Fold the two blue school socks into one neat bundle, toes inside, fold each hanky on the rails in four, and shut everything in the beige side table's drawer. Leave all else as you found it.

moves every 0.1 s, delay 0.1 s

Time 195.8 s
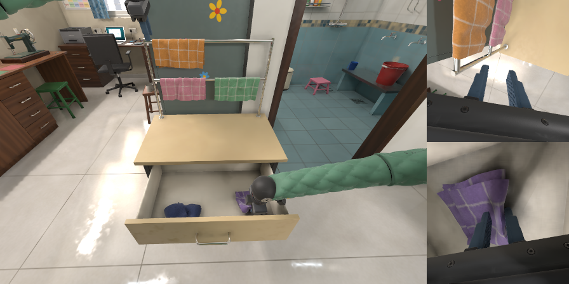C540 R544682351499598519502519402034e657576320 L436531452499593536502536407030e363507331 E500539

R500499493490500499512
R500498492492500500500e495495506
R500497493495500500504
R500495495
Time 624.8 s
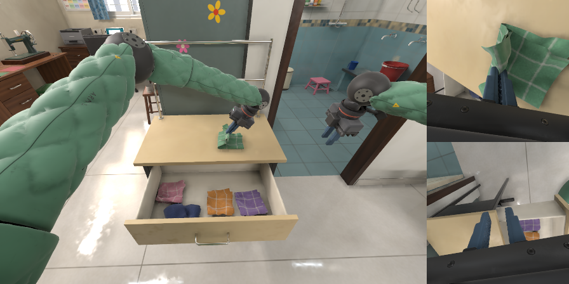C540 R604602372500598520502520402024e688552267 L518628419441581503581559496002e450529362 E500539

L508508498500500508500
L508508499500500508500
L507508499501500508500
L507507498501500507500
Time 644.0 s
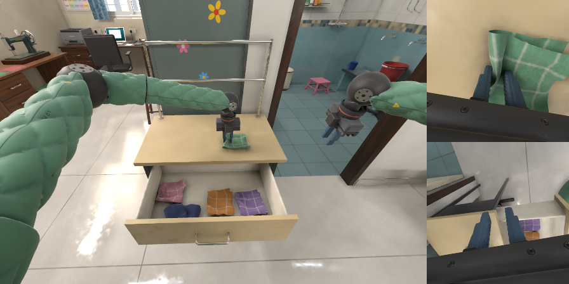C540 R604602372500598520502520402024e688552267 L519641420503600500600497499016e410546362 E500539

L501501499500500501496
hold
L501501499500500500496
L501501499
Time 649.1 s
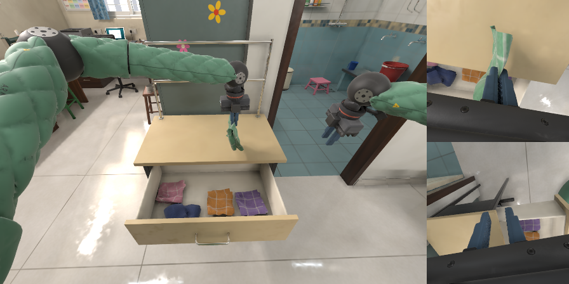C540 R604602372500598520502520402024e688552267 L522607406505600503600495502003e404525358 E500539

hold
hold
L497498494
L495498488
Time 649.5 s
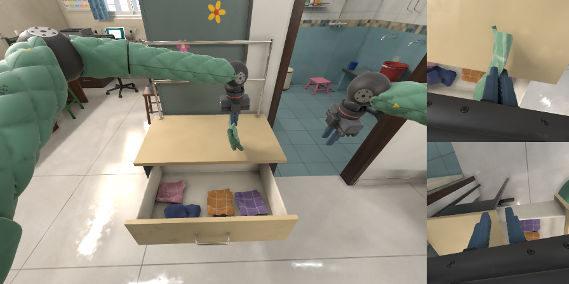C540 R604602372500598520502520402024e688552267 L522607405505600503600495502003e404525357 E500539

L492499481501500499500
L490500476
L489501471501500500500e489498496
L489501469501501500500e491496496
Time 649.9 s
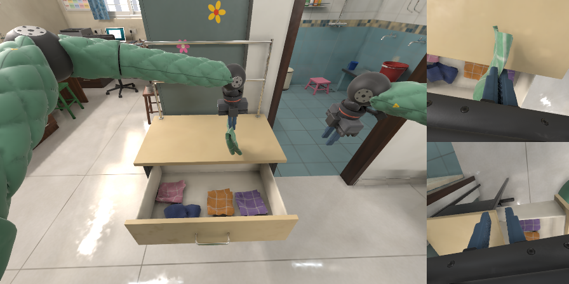C540 R604602372500598520502520402024e688552267 L519607396506600504600494502003e398524356 E500539

L489502468501501500500
L489503469501500500500
L490506470501500500500
L492507472501500500500
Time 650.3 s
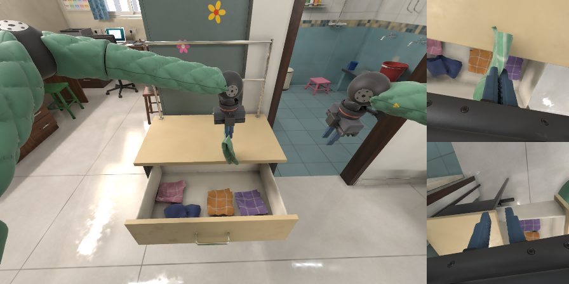C540 R604602372500598520502520402024e688552267 L515609384505600506600494502003e392522353 E500539

L493513472501500500500e498504500
L494519473502500500500
L495524474
L495528477501500500500
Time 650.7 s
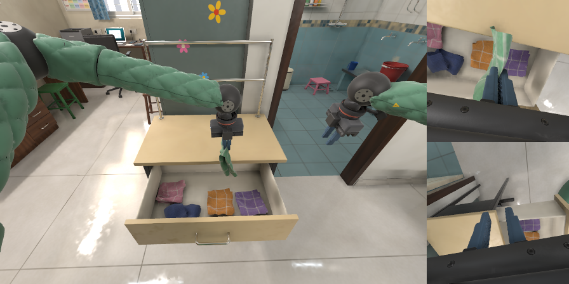C540 R605602372500598520502520402024e688552267 L513617373505600508600494501003e390524353 E500539

L495531481501500500500
L495531487e506518506
L494531492502502500500e504517505
L494530498502504500500e503518505
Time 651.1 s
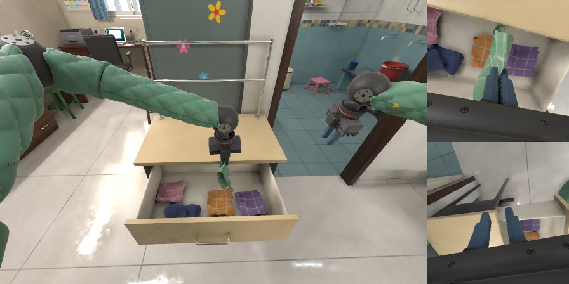C540 R605602372500598520502520402024e688552267 L511631367505599510600495500003e390530354 E500539

L493530500502504500500e503521505
L493530501502504500500e501519504
Re498498505 L493528502502504500500
L494525502502504500500
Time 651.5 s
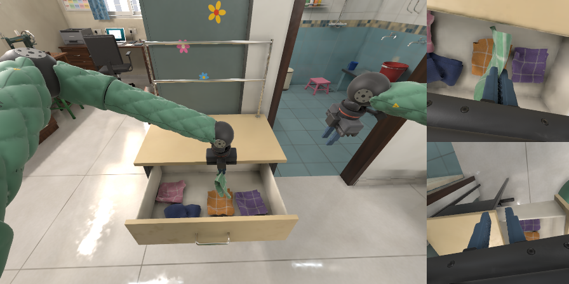C540 R605602372500598520502520402024e688552267 L508643368506599512600495494003e390536355 E500539

L496516503
L496513502501502500500
hold
L499501499
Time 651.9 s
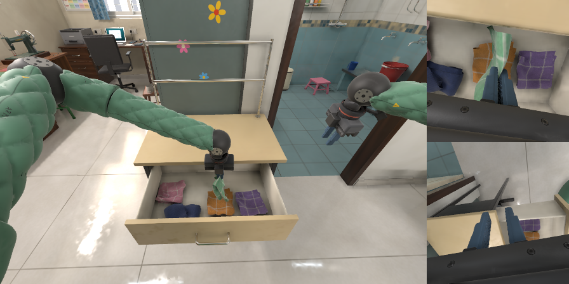C540 R605602372500598520502520402024e688551267 L507650369506599513599495491003e390540356 E500539

hold
hold
hold
hold
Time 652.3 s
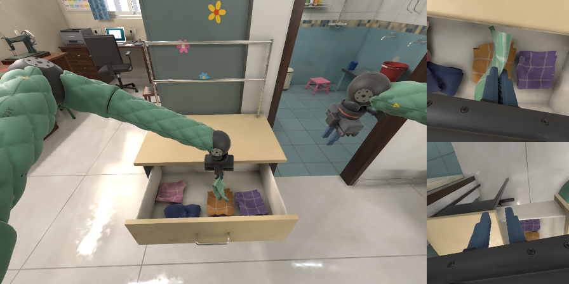C540 R605602372500598520502520402024e688551267 L507650369506599513599495491003e390540356 E500539

hold
hold
hold
hold
hold
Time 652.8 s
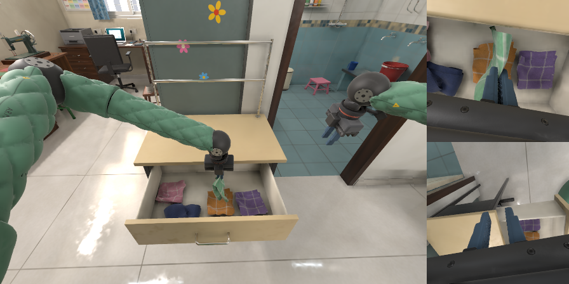C540 R605602372500598520502520402024e688551267 L507650369506599513599495491003e390540356 E500539

L499500500
L498502501501500499500
L496505503501501498500
L495507504501501498500
L494508504502501498500
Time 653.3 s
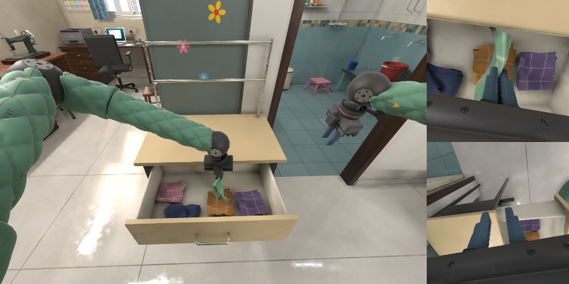C540 R605602372500598520502520402024e688551267 L506652370508599514599493490003e388542355 E500539

L493509504502501498500
L492509503502501498500
L492509503502501497500
L491508501501501497500
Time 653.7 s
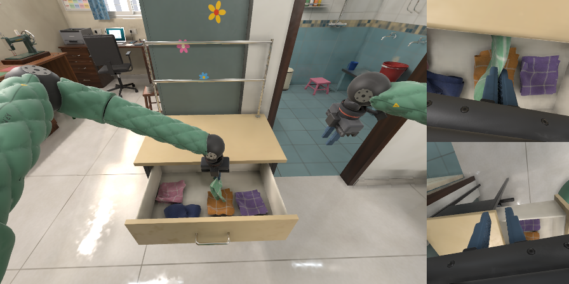C540 R605602372500598520502520402024e688551267 L504656372511598517599491489003e384546354 E500539

L489507500501501496500
L489506500501500496500e488508495
L487506500501500496500
L488505500501500496500
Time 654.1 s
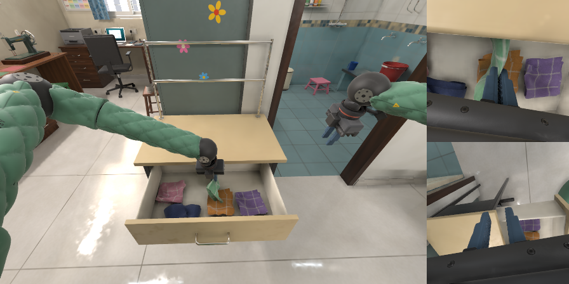C540 R605602372500598520502520402024e689551267 L500659373516597518598486488003e378549351 E500539

L487506500501500495500
L488505500501500495500
L487506500501500496500
L488506499500500496500
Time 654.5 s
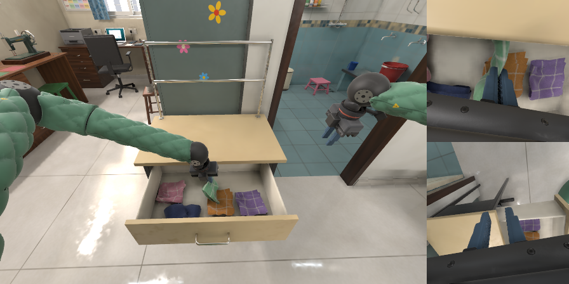C540 R605602372500598520502520402024e689552267 L495662373522596519597480487003e370553347 E500539

L488506499500500495500
L489506500500499495500e486508492
L488507500500499495500e488509492
L489507500500499495500e488509492
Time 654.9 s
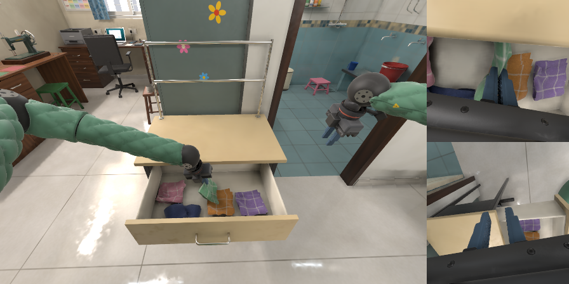C540 R605602372500598520502520402024e689552267 L490665374528594519596474488003e363556343 E500539

L489506500500499495500
L490505500501500496500
L491505500501500496500
L494504500
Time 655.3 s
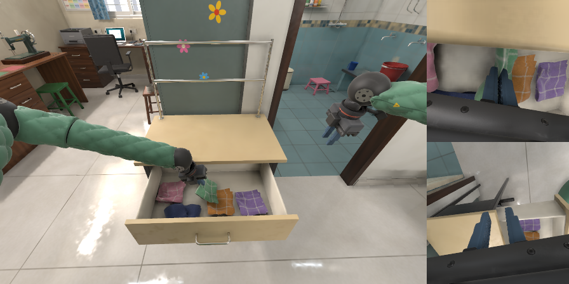C540 R605602372500598520502520402024e689551267 L486668374534592519594468489003e357559339 E500539

L496502499500500498500
L498500499
hold
hold
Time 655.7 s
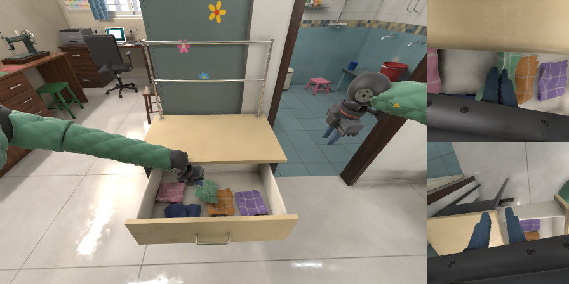C540 R605602372500598520502520402024e689551267 L485669374536591519593465489003e356560338 E500539

L499499499
hold
L499500499
hold
L500499499
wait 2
L497500500500499499500
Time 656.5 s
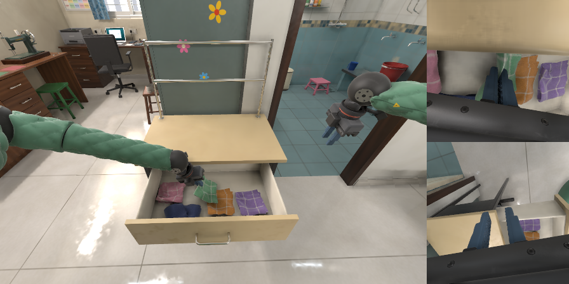C540 R605602372500598520502520402024e689551267 L485669374536591519593465489003e356560338 E500539

L494502500
L491505500500499498500
L489507501500499498500
L488508501500498498500
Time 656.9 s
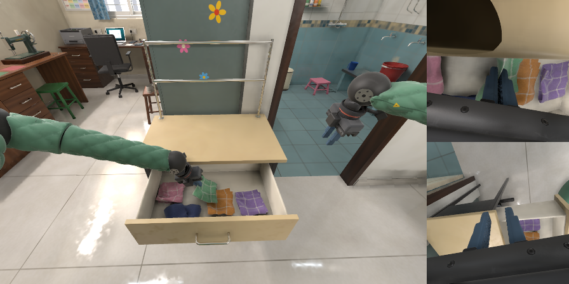C540 R605602372500598520502520402024e689551267 L483671375538590520593463490003e353562336 E500539

L488508501500498497500
L488509501e496505496
L488510501500499499500e498504498
L489510501500499501500e502504501
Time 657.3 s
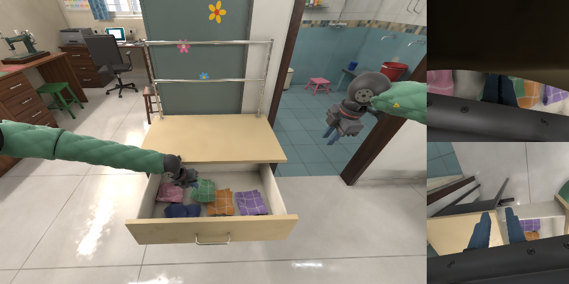C540 R605602372500598520502520402024e689552267 L478675376540589520592461492003e350565333 E500539

L489511500500499502500
L490510501501499503500
L490511501500499503500
L492509500500499503500
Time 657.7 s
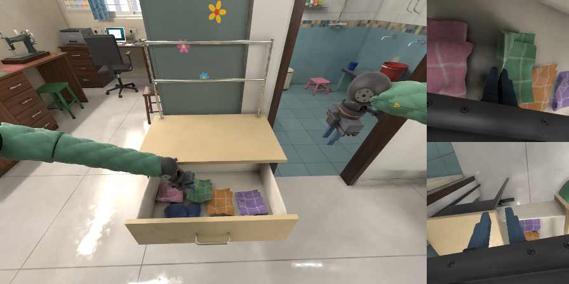C540 R605602372500598520502520402024e689551267 L474680376537591521593464493003e349566332 E500539

L494506500
L497503499500500501500
hold
hold
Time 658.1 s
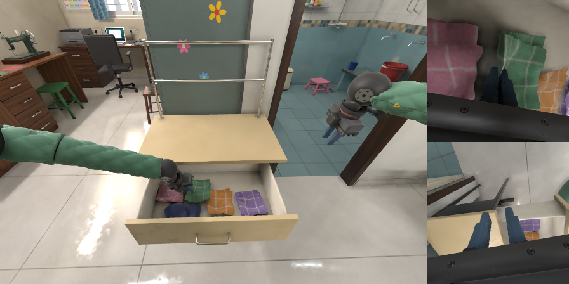C540 R605602372500598520502520402024e689551267 L472683377534592521594466494004e350567333 E500539

hold
L498498499500499503506
L496497498500499506515
L495497498500498508500
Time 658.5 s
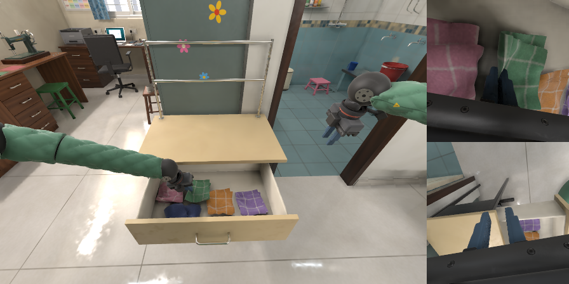C540 R605602372500598520502520402024e689551267 L471682377530593521595470495003e351566334 E500539

L495498499500498510521e515494513
L496498499500498511500e519492516
L496498500500497512500e522490518
L496497499500497511500
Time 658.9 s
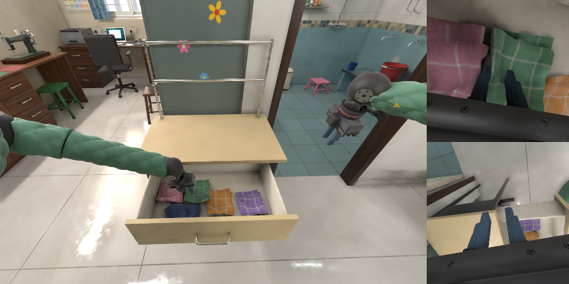C540 R605602372500598520502520402024e689552267 L469682376515596522599485498024e357563338 E500539

L495495499500498510505
L494492498500498509500
L493488498500498508500
L492487497499499506500
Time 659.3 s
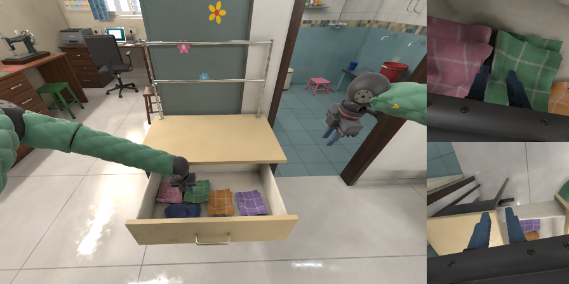C540 R605603372500598520502520402024e689552267 L467680376502597522600498501029e361559342 E500539

L492487497499499504500
L492485496
Re498502506 L492484495e495490497
L492485494e494490496
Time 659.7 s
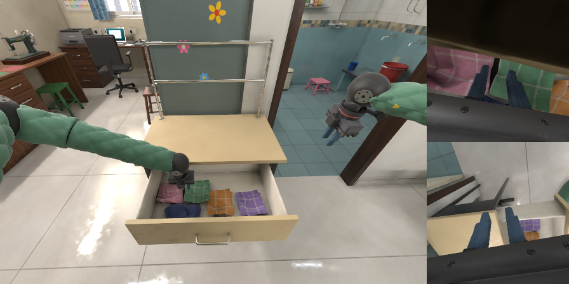C540 R605602372500598520502520402024e689552267 L464674375498598522600501502029e359555341 E500539

L493485493e495492496
L493482491500500499500e491492493
L492478490e489491491
L492474490e487488490
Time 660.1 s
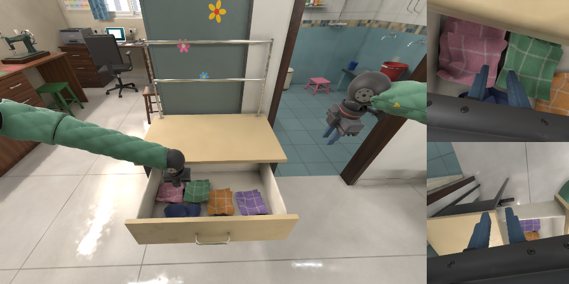C540 R605602372500598520502520402024e689552267 L461667372499598522600501502029e354550337 E500539

L492475489500501499500e489489490
L492475489e489486490
L493475490499500500500
L493474491
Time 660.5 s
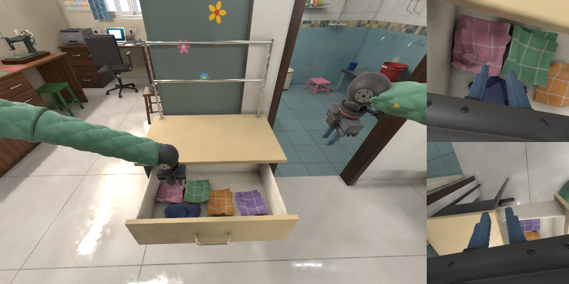C540 R605602372500598520502520402024e689552267 L458656368500598522600500501029e349544332 E500539

L494475491499500500500
L494479493
L495484494499500500500e497490496
L498491497e500494500
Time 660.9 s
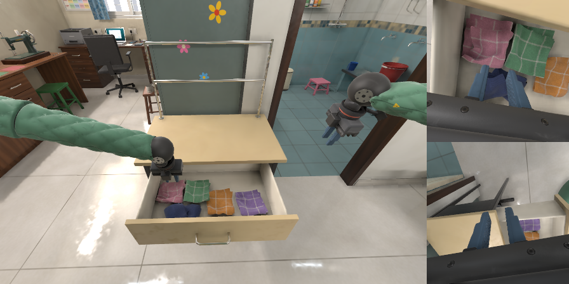C540 R605602373500598520502520402024e689552267 L456648365500598520600500501029e345540328 E500539

hold
hold
hold
R495498496 L498496498500500500503
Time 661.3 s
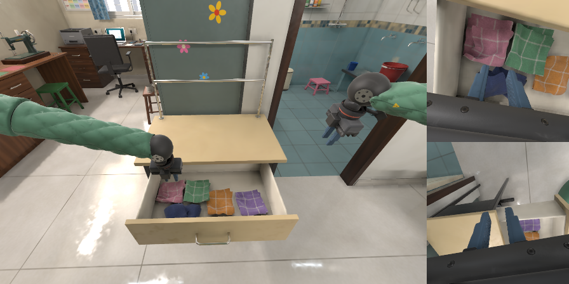C540 R605602373500598520502520402024e689552267 L456647365500598520600500501029e345539328 E500539

R490498493 L496493498500500500505
R484499490 L494489498
R480501487 L493486497500500500504
R475502485 L492482497
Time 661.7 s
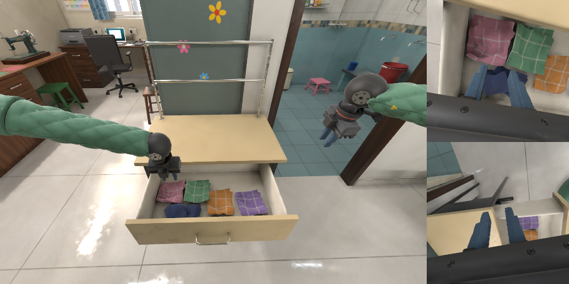C540 R599603369500598520502520402024e689552269 L454643364500598520600500501039e343537325 E500539

R472502483 L491480497499500500505
R470502482 L490480498e494490491
R469503481 L489480498500500500504e494490490
R470503481 L490481498500500500500e492492490
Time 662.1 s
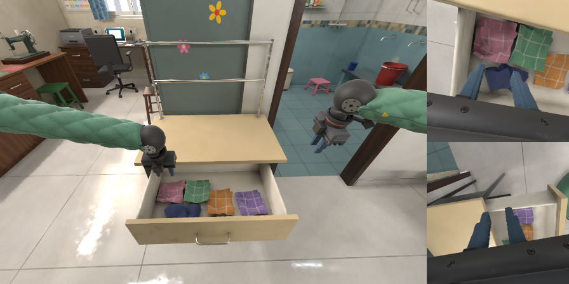C540 R588604362500598520502520402024e687552274 L451635364500598519600500501048e339533320 E500539

R470504482 L490481498499500499504e492494489
R469504482 L490481499
R469505482e491499523 L489483498500500500505
R469505482e489497525 L489483498
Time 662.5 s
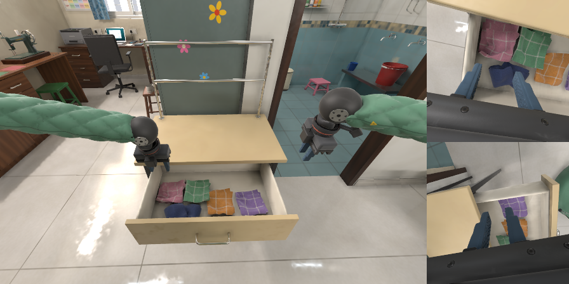C540 R575607355500598520502520402024e684552281 L447628363500598519600499501057e335530314 E500539

R470505483 L489485499499500500504
R470505483 L490486500
R469506483 L490486499500500500503
R469506482499500500500 L490487499
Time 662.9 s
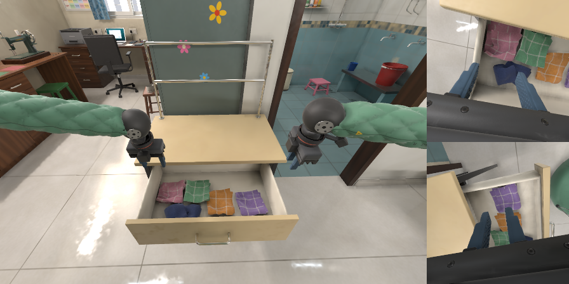C540 R563610349500598520502520402024e680552291 L443623363501598518600499501064e331529309 E500539

R468506482 L490488499500500500503
R467507483498500500500e479501535 L491488500499499500500
R467507484e477501536 L491489501499499500503e498495495
R466508484498500500500e474503537 L492490501e498496496
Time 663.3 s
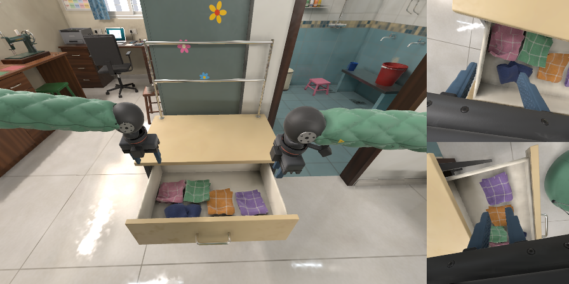C540 R549612342500598518502518402024e672552305 L439618364500599517600499502070e328528304 E500539

R466508484e472506537 L492490501500500500504
R465509484499500500500e470507538 L492491501
R465509484499500500500e469507537 L492490502500500500503
R467509485498500501500e468507534 L492490503
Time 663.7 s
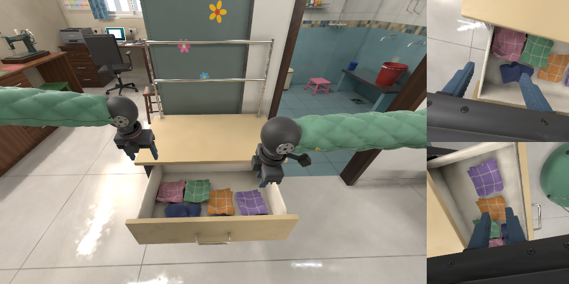C540 R535617336501599516502516401024e660554320 L436615365501599517600499502077e326527301 E500539

R467512484 L492492502499500501503
R469511484498500500500 L492491503
R470512484 L492490503500500500503
R471513484499500500500 L490491504
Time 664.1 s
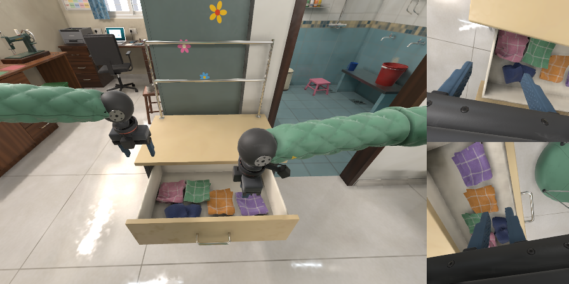C540 R522622329501599513502513401024e646558334 L432611366500599516600500502083e325527298 E500539

R472513484499500501500 L490491504500500500503
R475513484498500501500e470513519 L490490504
R478514484e472513517 L490490503499500500503
R480515483499499500500e474515516 L488489503
